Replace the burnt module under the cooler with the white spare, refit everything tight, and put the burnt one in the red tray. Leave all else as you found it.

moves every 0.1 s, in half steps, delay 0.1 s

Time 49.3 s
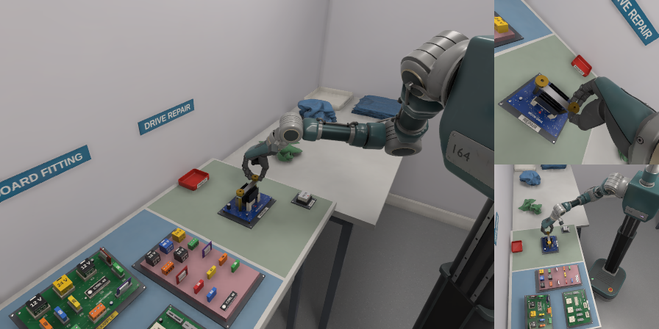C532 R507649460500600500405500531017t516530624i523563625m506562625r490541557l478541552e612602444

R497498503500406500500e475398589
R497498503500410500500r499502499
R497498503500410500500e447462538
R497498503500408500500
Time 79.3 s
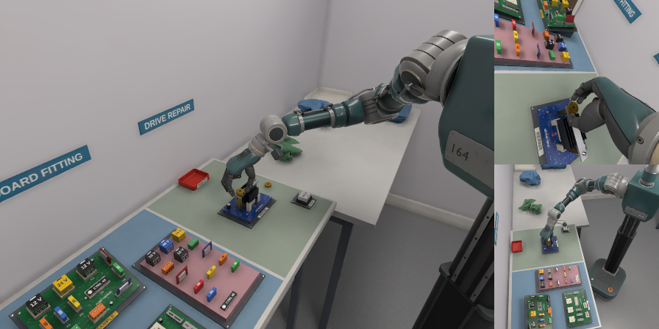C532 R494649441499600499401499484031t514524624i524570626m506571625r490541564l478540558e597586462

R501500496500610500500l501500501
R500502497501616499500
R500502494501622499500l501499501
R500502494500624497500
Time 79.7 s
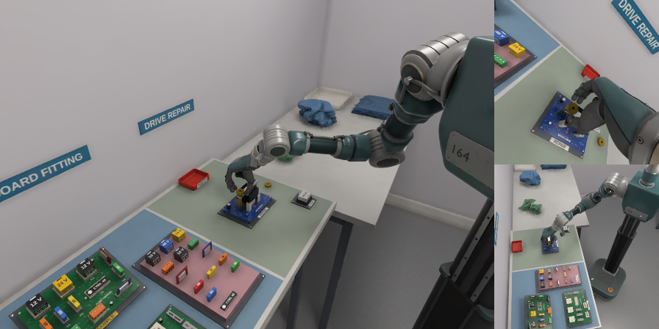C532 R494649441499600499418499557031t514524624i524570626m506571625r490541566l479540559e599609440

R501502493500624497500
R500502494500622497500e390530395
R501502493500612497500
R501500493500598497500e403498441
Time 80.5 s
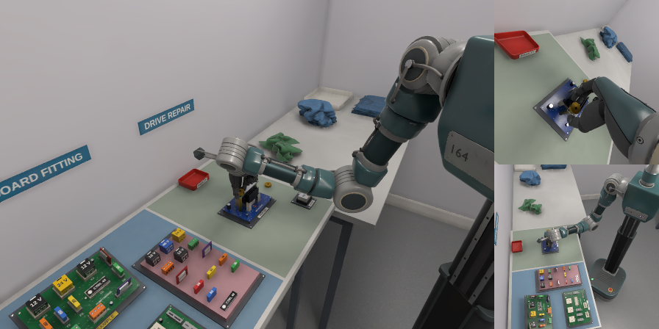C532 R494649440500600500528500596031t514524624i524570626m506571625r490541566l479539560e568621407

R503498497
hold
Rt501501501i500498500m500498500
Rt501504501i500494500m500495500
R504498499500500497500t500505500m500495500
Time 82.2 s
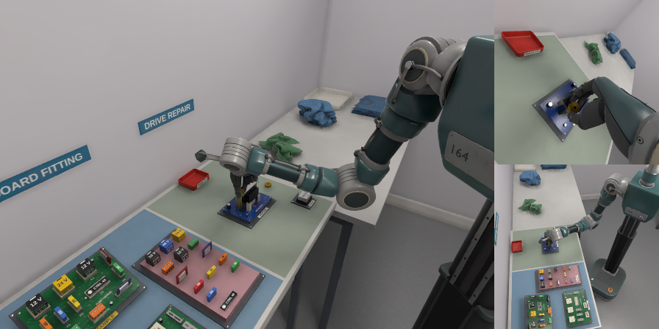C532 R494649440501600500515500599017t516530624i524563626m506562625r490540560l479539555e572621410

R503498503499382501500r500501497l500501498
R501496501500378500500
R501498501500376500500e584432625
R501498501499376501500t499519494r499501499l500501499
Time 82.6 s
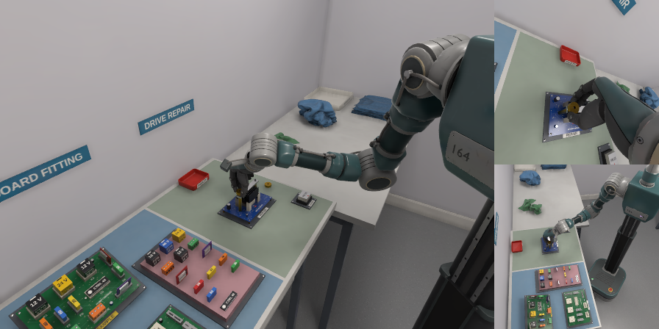C532 R494649440501600500441500581017t516529624i523563626m506561625r490541557l479540552e591617428

R501496501497380500500
R500496500497384500500
R500496500499394501500i499489496r500502499l500501499
R500496500499404501500
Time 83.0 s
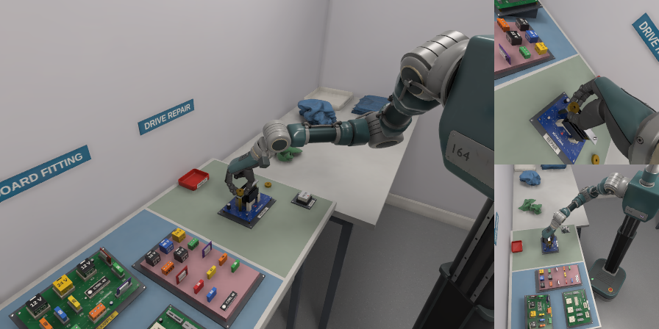C532 R495649440501600500400501510017t516530624i523563626m506562625r490542556l478541551e600596454

R500498500499412501500e447402566
R500496500500416500500
R501496501500418500500e449476514
R500498503499418499500
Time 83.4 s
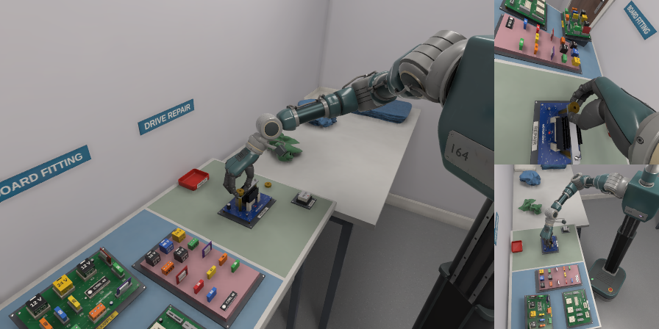C532 R495649441501600501414501448017t516530624i525562625m506562625r490543556l478542551e591576468

R500498500497406500500
R500498500499390499500
R501498501499382499500
R501498501499382499500
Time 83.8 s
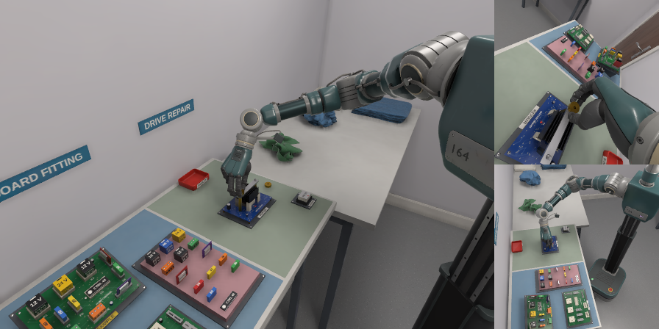C532 R495649441500600500464501407017t515530624i525563625m506562625r490543556l478542551e578577467

R501498501499388499500
R501498501500398500500
R501496501500426500500
R501498501501464499500
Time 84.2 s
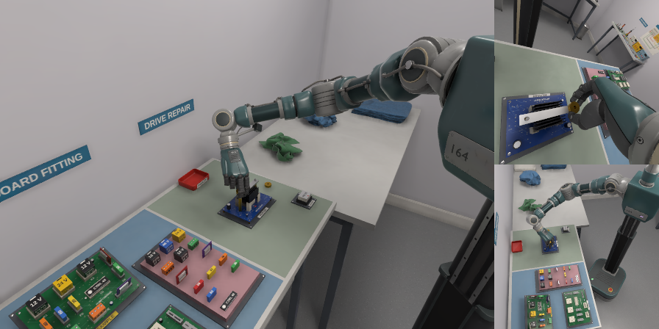C532 R494649441500600500540500408017t515530624i525563625m506563625r490543556l478542551e559580461

R501498501501490499500
hold
Rt500516495i498490497
R501498501500502500500t500508498i499495499m500496499
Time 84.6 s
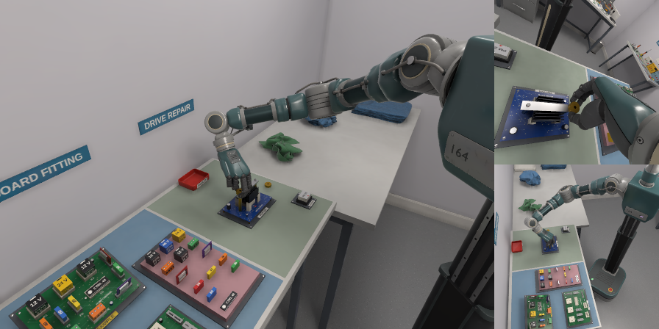C532 R494649441500600499554499416017t515531624i525563625m506563625r490543556l478542551e556581459

R501498501500506500500t501500500i500501500m500499500
R501498501503520500500t500499500m500501500
R503498500503540500500t500498500i500501500m500501500
R503498500501568501500t500498500i500501500m500501500
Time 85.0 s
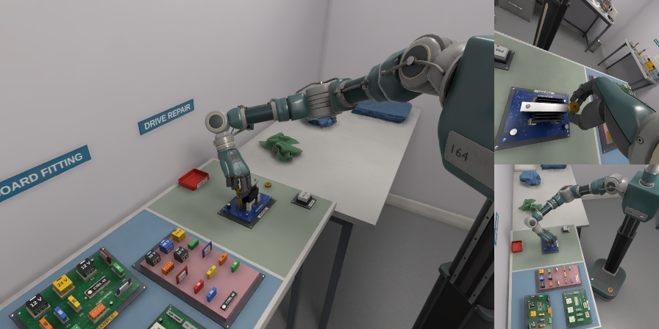C532 R494649441501600500550499413020t515529624i525565626m506565626r490543556l478542551e556581459

R503498500501596501500t500497500i500503500m500502500
R503498500501612501500t500495500i499506499m500505499r500499502l500499501
R501496499500616503500r500498506l501498505
R501496499500612503500i499502500r500498504l501499504
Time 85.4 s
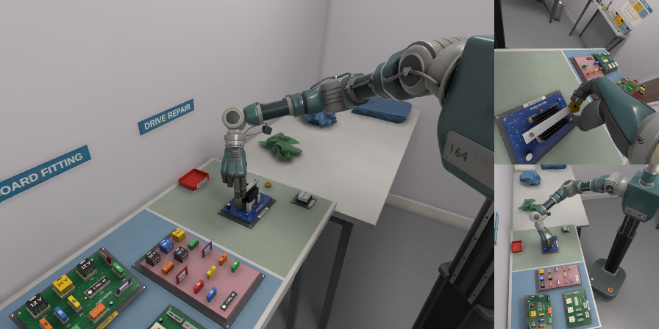C532 R494649441501600501492501400027t515526624i525568626m506568626r490543556l478541551e570578466

R501496499500604503500r500497504l501499506
R500498497500596503500r500498504
R501498496499588501500l500499504e565524489
R503498497499584501500e567566465
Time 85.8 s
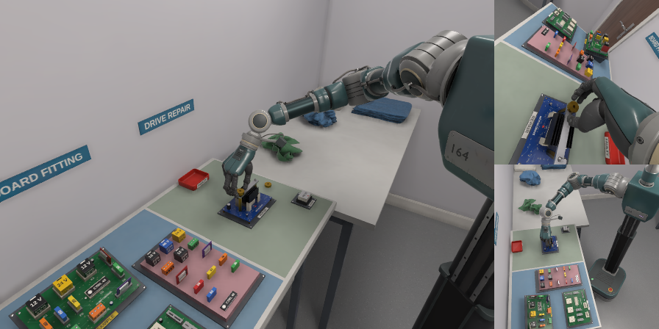C532 R495649441501600500427501432032t515523624i524571626m506571625r490539562l479539557e586573470

R503500497500586500500r500501502e561586448
R503498497503592500500
R501500499503600500500e532612410
R501500499501610501500
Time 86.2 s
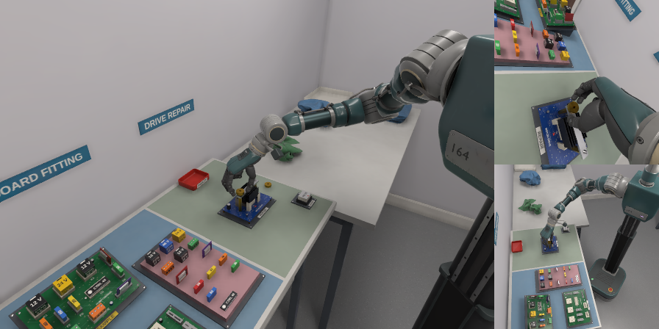C532 R495649441501600500401501486032t515523624i524571626m506571625r490540565l478539560e598588461

R500502497501618501500
R501500496501622499500
R500502494501622499500
R500502494501622499500e407560386
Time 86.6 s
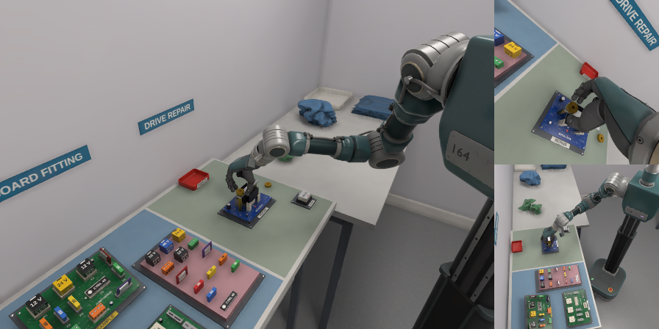C532 R495648441500600499421500561032t515523624i524571626m506571625r490540566l478539560e597612436

R500502494501622499500
R500500494503616497500
R501500493500606497500
R501498493500576497500e423496453
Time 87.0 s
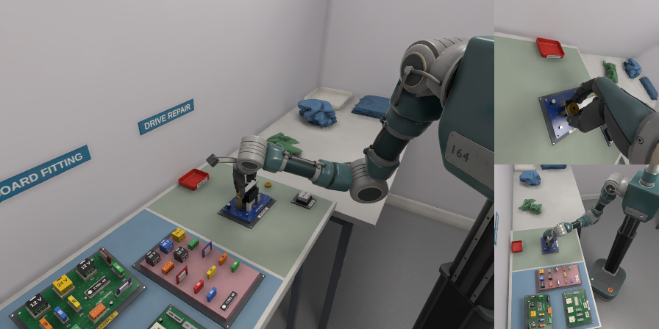C532 R494649441499600500493500600032t515523624i524571626m506571625r490540566l478539560e578621413

R501498496500538497500
hold
hold
hold
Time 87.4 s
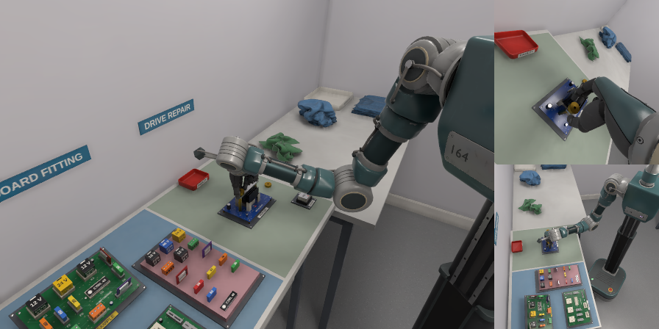C532 R494649440500600500528500596032t515523624i524571626m506571625r490540566l478539560e568621407

hold
Rt500503500i500496500m500497500
Rt500505500i500494500m500495500
Ri500494500m500495500
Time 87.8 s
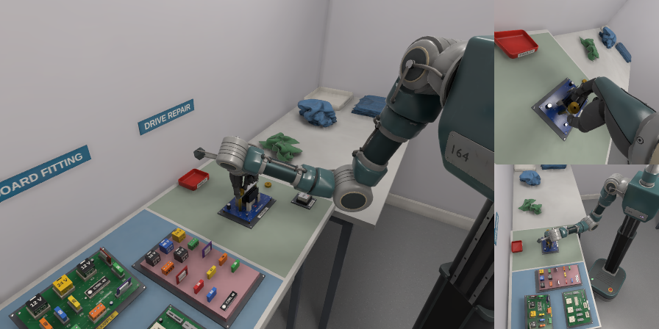C532 R494649440501600500528500596031t515524624i524570626m506570625r490540566l478539560e568621407

Rt500504500i500494500m500495500
Rt500504500i500494500m500495500
Rt500499500i500499500m500495500
Rt500501500i500497499m500499500
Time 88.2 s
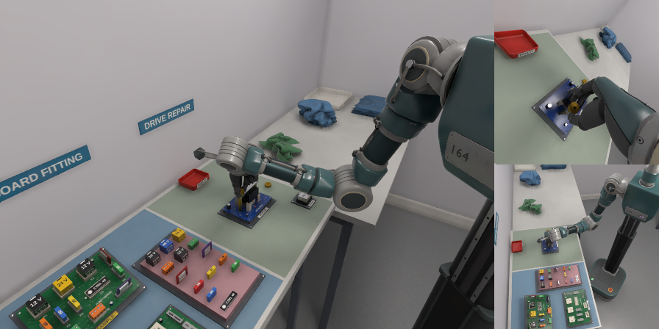C532 R494648440501600500528500596020t515528625i524563626m506564625r490540566l478539560e568621407

R503500497t501509498i499494498m500498499r500500499l501500499
Rt502515496i499492497m500495497r500500497l501500497
Ri498492498
R503498497500496500500t501514496i498491498m500494498r500500497l501500497
R503498497501478501500r500500497l501501497
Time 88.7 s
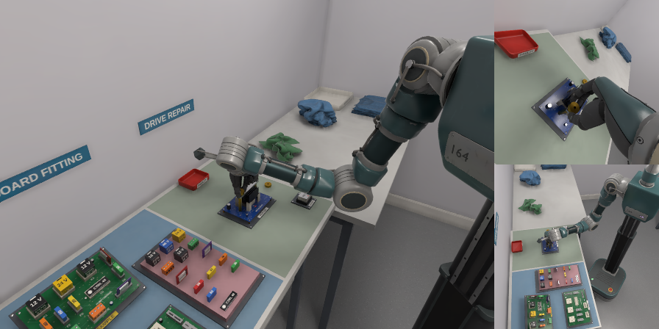C532 R494649440501600500528500596018t515529624i524562626m506563625r490540563l479539557e568621407

R504498499501452501500i498490497
R504498499500418500500r500500497l500500498
R503498500499392499500l500500498e597486587
R503498500500380500500t501516495i499489496m499493497r500501497l500500498
